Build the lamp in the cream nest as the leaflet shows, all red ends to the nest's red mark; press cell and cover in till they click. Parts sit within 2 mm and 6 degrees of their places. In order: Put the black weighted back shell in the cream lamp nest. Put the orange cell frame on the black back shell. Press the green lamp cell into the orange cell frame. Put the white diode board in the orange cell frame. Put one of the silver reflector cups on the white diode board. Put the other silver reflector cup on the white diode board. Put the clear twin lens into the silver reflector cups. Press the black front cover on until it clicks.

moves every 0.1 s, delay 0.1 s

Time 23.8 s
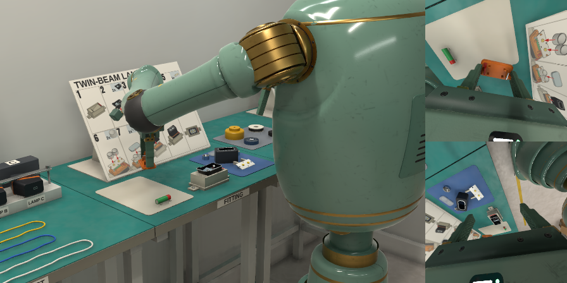C518 R542611649472593478561500421100e627569680 L458634623499600500458499591060e465578551

L524499502500464499500
L524499502500464499500
L524499501500464500500
L523499502500463500500e504502504
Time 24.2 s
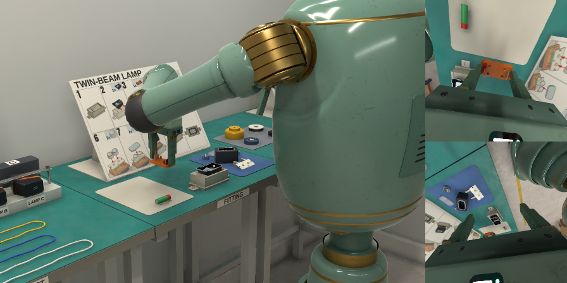C518 R542611649472593478561500421100e627569680 L467633624499600500422499563060e465578552

L523499502500463499500
L523498502500464499500
L524498502500464500500
L525499501500464500500
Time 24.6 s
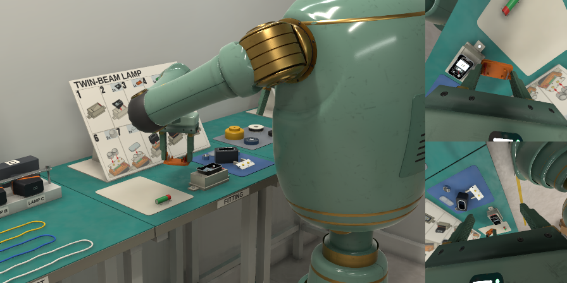C518 R542611649472593478561500421100e627569680 L477633625499600500401499515060e466578553

L526499502500464500500
L526498502500463499500
L528499502501463499500e505500508
L529500502501466500500e507502509
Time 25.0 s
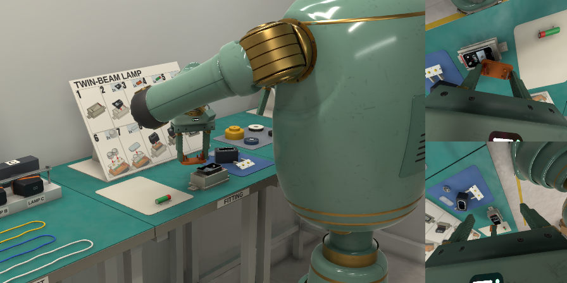C518 R542611649472593478561500421100e627569680 L488633626499600500407499462060e468577556

L523502501500473500500
L516503501500481500500
L508502501500489499500
L503501500
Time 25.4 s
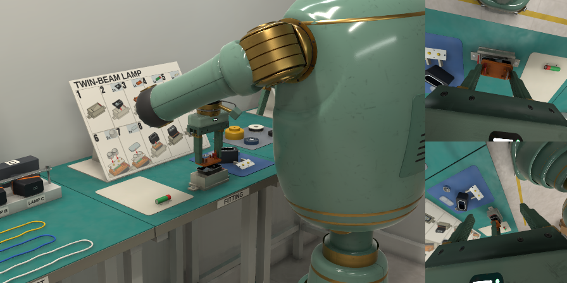C518 R542611649472593478561500421100e627569680 L497634626498600500430499429060e470578560

hold
hold
L499502499
L498506499
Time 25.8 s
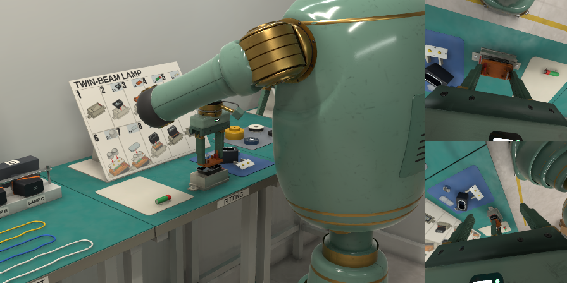C518 R542611649472593478561500421100e627569680 L498634627499600500432500426060e470578560

L498506499
L499505500
L500503500
L501503500
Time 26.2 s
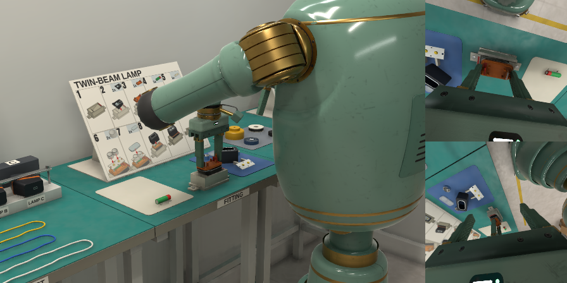C518 R542611649472593478561500421100e627569680 L497636626499600500432500426060e471579559

hold
hold
L500500499500500500510
L500500499500500500509
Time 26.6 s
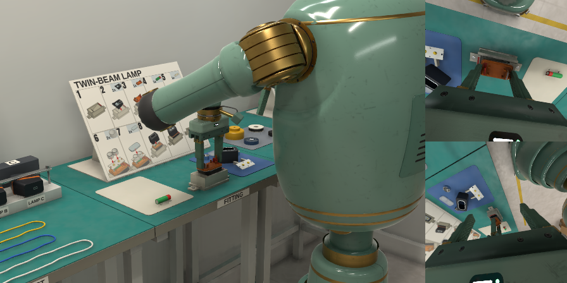C518 R542611649472593478561500421100e627569680 L497637626499600500432500426060e471580559

hold
hold
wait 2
L500491500500502500500
L500480499501505500500
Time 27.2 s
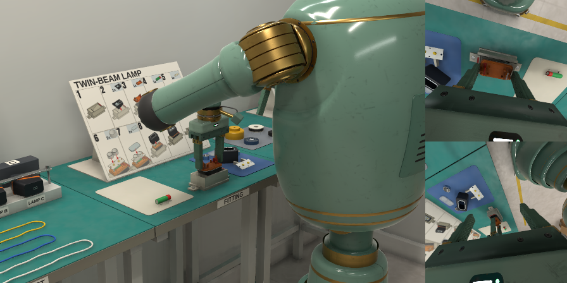C518 R542611649472593478561500421100e627569680 L497637626499600500432499426069e471580559

L496469496503514500500
L490466490505523501500
L482475481507530501500
L476491473507534500460e483510457
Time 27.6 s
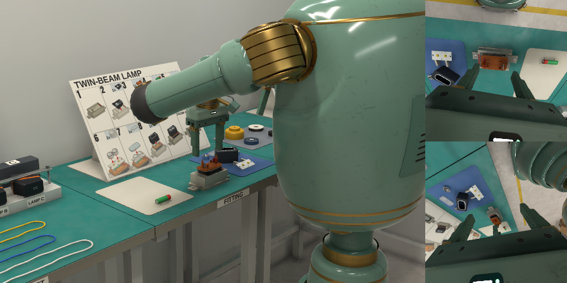C518 R542611650472593478561500421100e627569680 L496626625499600505420502441069e466574556

L473505471507535500460
L474513471507534501465
L476515472507534501500
L477515472507534501500
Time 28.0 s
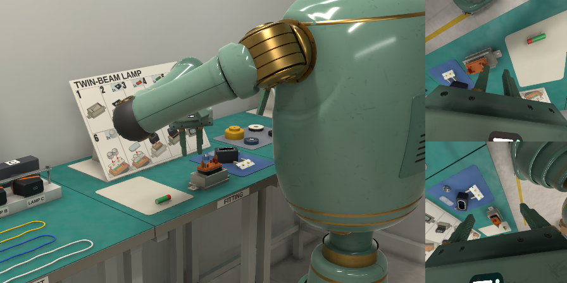C518 R542611649472593478561500421100e627569680 L485626613504599515401506487025e460580537

L476515472507534501500
L476517471507534501500
L477521472507533500500
L479524475507530500500
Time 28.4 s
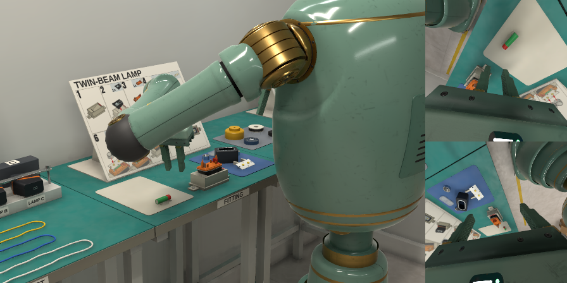C518 R542611649472593478561500421100e627569680 L475633602512597521407504536026e460584518

L486523483506523500500
L493520491504516501500
L498512497502508501500
L500504499
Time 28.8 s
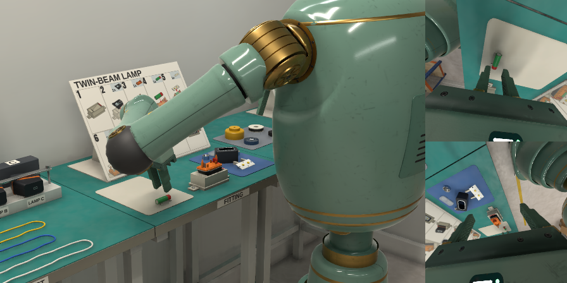C518 R542611649472593478561500421100e627569680 L469642594520595523425500566026e462586509

hold
hold
L502506499500501500500
L503512499
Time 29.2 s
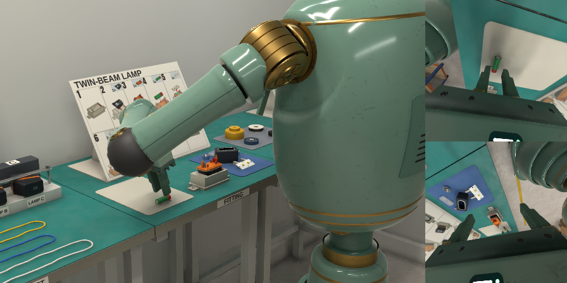C518 R542611649472593478561500421100e627569680 L468644594520595523426499568026e463587509

L502513499
L500510500
L500505500
hold
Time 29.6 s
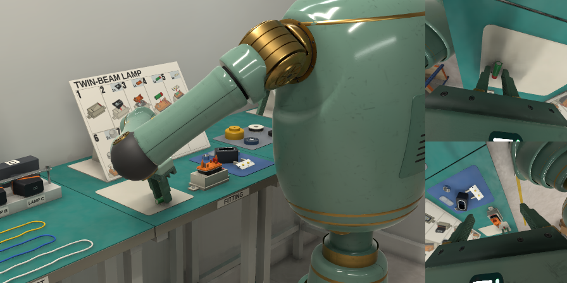C518 R542611649472593478561500421100e627569680 L469649594521595523427499568026e464589509

hold
L500500499499500500481
hold
L500500500500500500500
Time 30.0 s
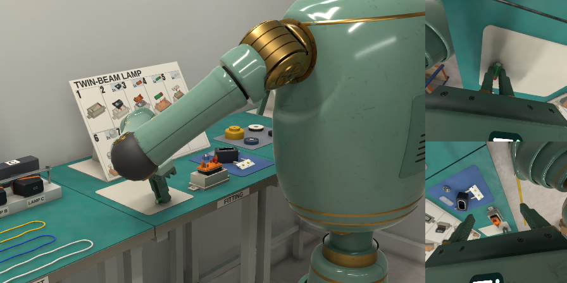C518 R542611649472593478561500421100e627569680 L469649594521595522427500568012e464589509

hold
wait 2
L502488501
L504477503
L511468512
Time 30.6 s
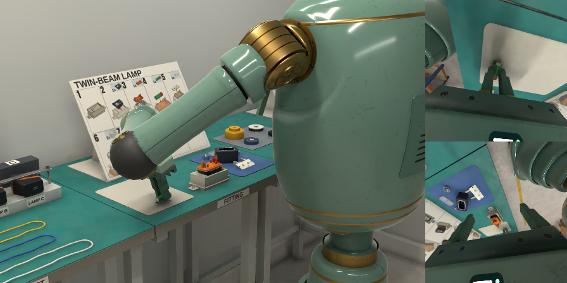C518 R542611649472593478561500421100e627569680 L469646594520595523427499568012e464588509

L519465522
L528469532
L533476538e501501542
L536479541
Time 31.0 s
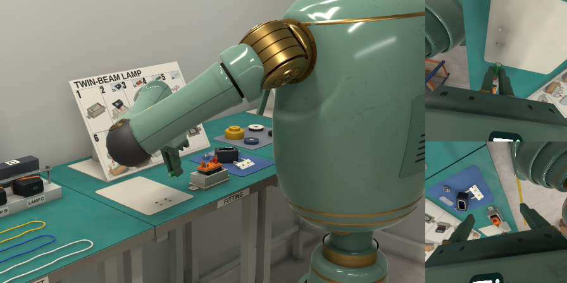C518 R542611649472593478561500421100e627569680 L478633604521595523427500568012e461585518

L536481541
L535488540
L532496537
L522507525
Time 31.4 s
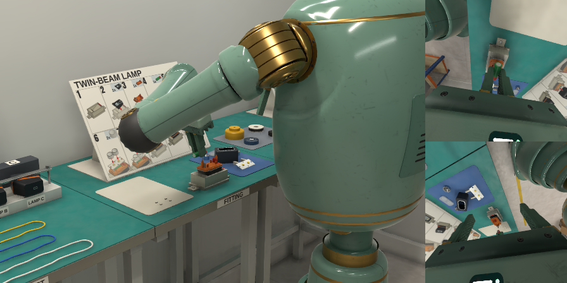C518 R542611649472593478561500421100e627569680 L493627621521595522427500568012e464585537

L511515513
L504513504
hold
hold
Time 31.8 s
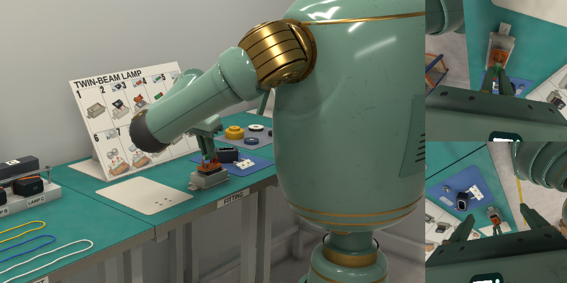C518 R542611649472593478561500421100e627569680 L498631627521595523427500568012e468587545

hold
hold
L500500499
hold
L500500499
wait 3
L500504500500499500500
L500509500
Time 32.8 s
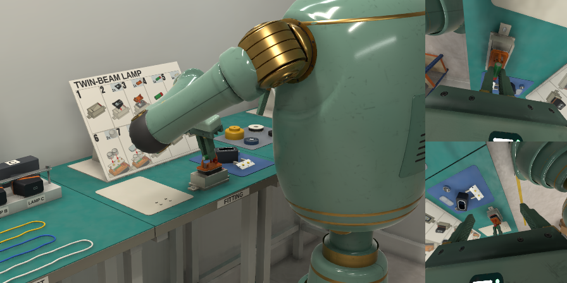C518 R542611649472593478561500421100e627569680 L498632626521595523427500568012e468587544

L501511500
L500509500
L500508500
L500509500
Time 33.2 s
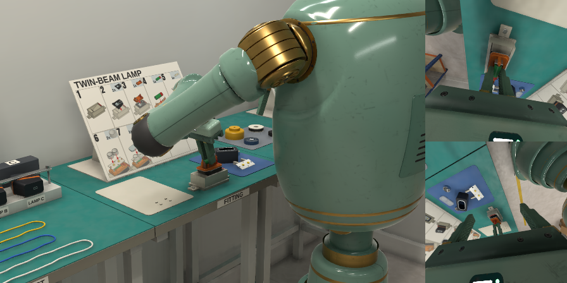C518 R542611649472593478561500421100e627569680 L498635627521595523426500568012e469589544

hold
hold
L500502500
L500500499
hold
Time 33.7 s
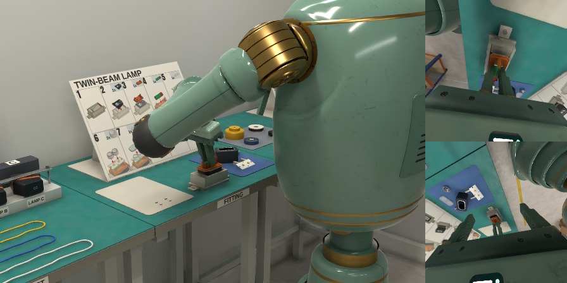C518 R542611649472593478561500421100e627569680 L498636627521595523426499568012e470590544

hold
hold
L500500500499500500510
L500500500499500500509
hold
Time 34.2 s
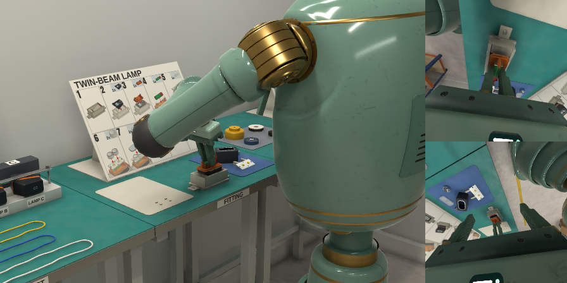C518 R542611649472593478561500421100e627569680 L498636627520595523426500568018e469590544

hold
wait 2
R495506502500507500500 L500488499e498498499
R489514505500516501500 L498476496501499500500
R483522508500526502500 L492468486501497500500
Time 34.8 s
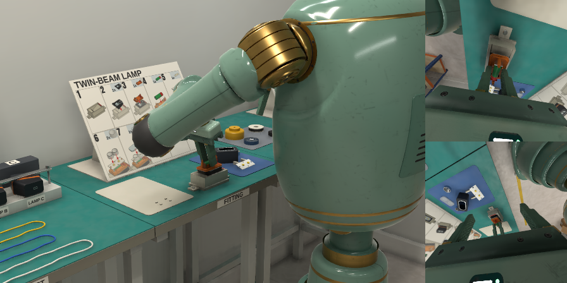C518 R541612650471593479558500419100e627569679 L498635626520595522426500568021e469589544

R479526510500533502500 L486465475501496500540
R479527510500537502500 L480470463501496499540
R480526511501538503474 L476478455501495499540
R481526511501539503500 L474484451501494498538
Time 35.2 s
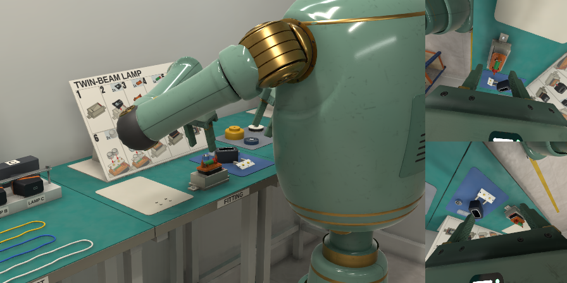C518 R534622654463593494518500402100e623577677 L492621617519595525423499564061e462583535

R481526511501539503500 L473485451501494498500
R482528510500538503500 L473485451501495498500e495485443
R483528510500537503500 L474486452500496499500
R488526508501530502500 L480489461500497499500
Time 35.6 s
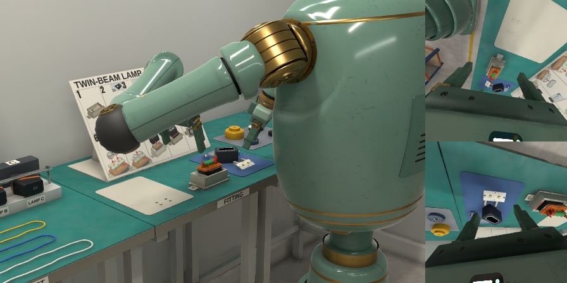C518 R526634658462591515463500407074e615587672 L481614597519594529418499557099e457576511

R493521505501521501500 L486492472500498499500
R497512503501512501500 L493495486
L497498495
hold
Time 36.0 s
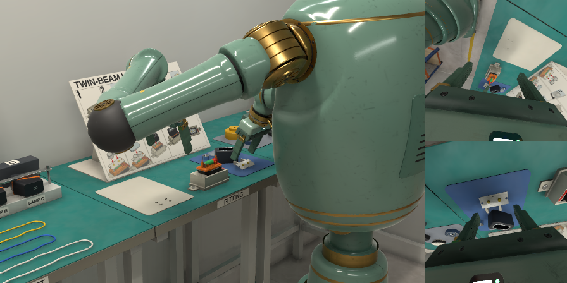C518 R522642661468591527435500424074e609595667 L474611585519593531416500554099e457571497

hold
R500504499
R500508499
R500511500500500501500
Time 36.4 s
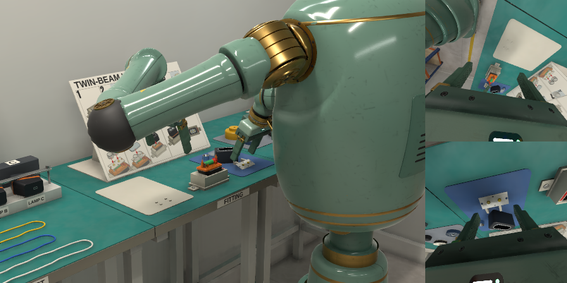C518 R522643661468591528435500424074e609595667 L474611585519593530416500554099e457570497

R500511500
R500508500
R500505499
hold
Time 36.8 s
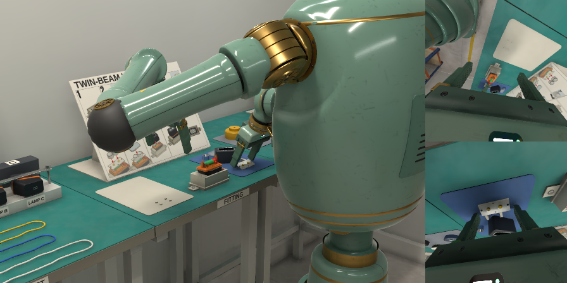C518 R522647661467590528435500424074e609596665 L474611585519593530416500554099e457570497

hold
hold
R501499500500500500484
hold
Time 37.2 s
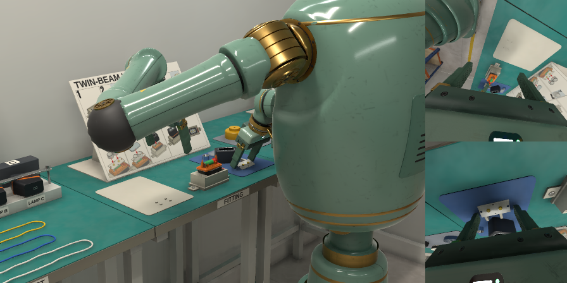C518 R522648661467590528435500424074e609597665 L474611585519593530416500554099e457570497

R500500500
hold
R500500500500500500496
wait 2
R500490499499499500500
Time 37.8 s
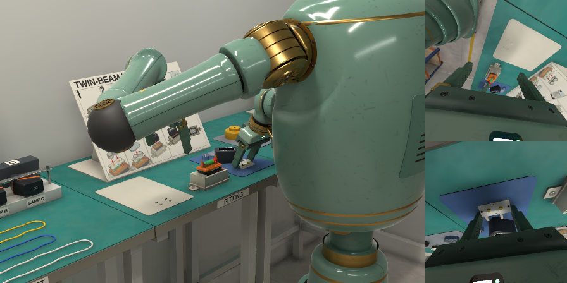C518 R522648661467590528434500424061e609597665 L474611585519593530416500554099e457570497

R498478497498500499500
R493468491497500496500
R487464481495500493500
R478468471493501491500
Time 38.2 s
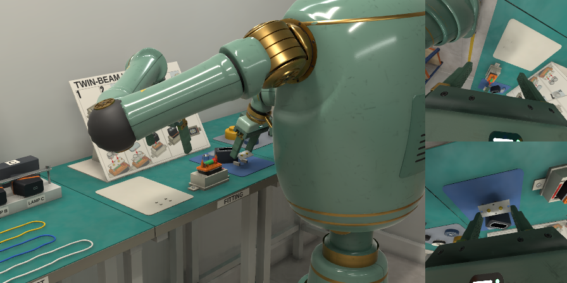C518 R520638658470592525435499424061e606595667 L474611585519593530416500554099e457570497

R471476464492501490500
R468483459492501490500
R467486458491501490500
R467489458492501491500
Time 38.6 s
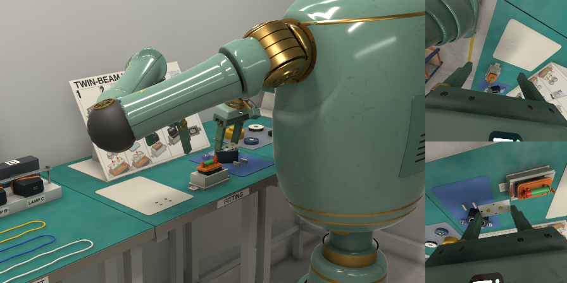C518 R508629643484598514433500425061e584592664 L474611585519593530416500554099e457570497

R469493460493501492500
R477502471494500494500
R486509482496500497500
R495508492498500499500
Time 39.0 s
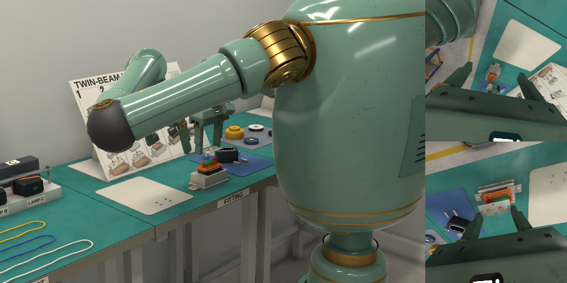C518 R496628629496600505433501426061e565587656 L474611585519593530416500554099e457570497

hold
hold
hold
R501505500501500500500
R501508500
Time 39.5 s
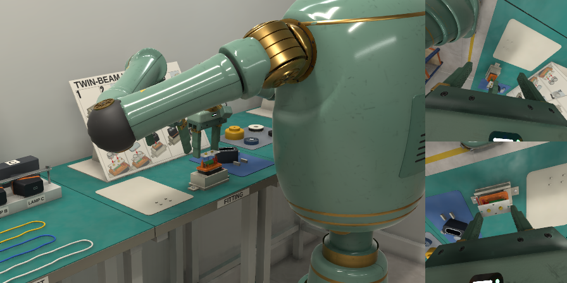C518 R495630628496600504433500426061e563587654 L474611585519593530416500554099e457570497

R500508500501500500500
R500505500e502506495
R500504500
R501504500
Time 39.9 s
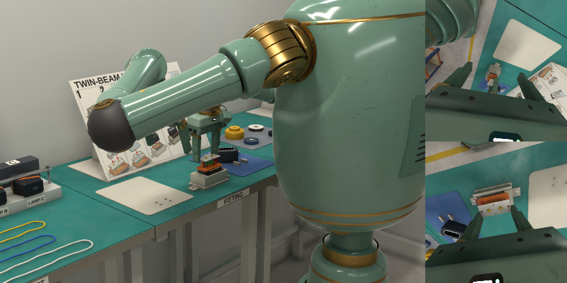C518 R495633628496600505433501426061e564589652 L474611585519593530416500554099e457570497

hold
hold
R500501500500500500510
R500501501500500500509
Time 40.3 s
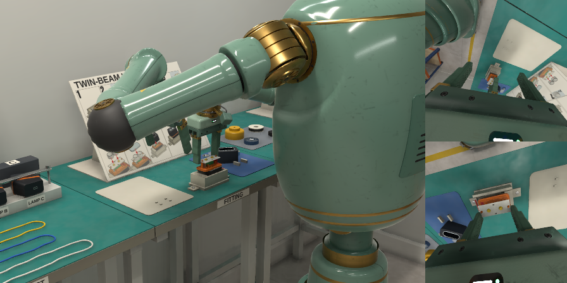C518 R495634628496600505433501426061e564590651 L474611585519593530416500554099e457570497

hold
R501499500
hold
hold
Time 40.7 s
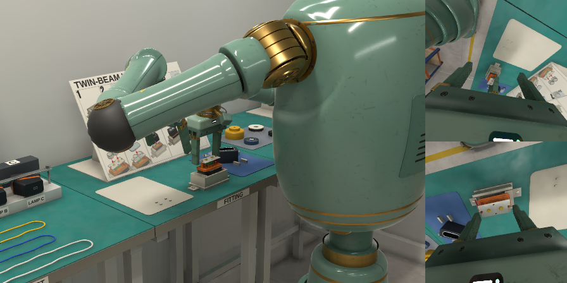C518 R495634628496600505433501426070e564590651 L474611585519593530416500554099e457570497

hold
R500490502500499501500
R500481507501496502500
R500482519501490504500
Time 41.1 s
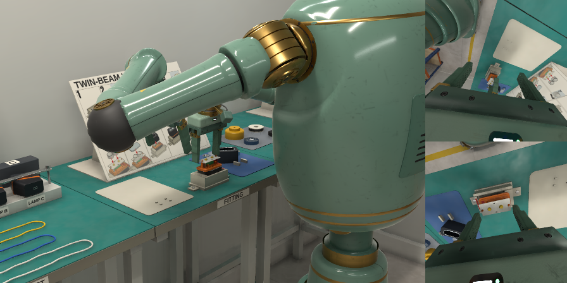C518 R495631629495600505433501425070e564590652 L474611585519593530416500554099e457570497

R499491531501485505500
R499500537501483506500
R499505537502483506460
R500507534502483506460
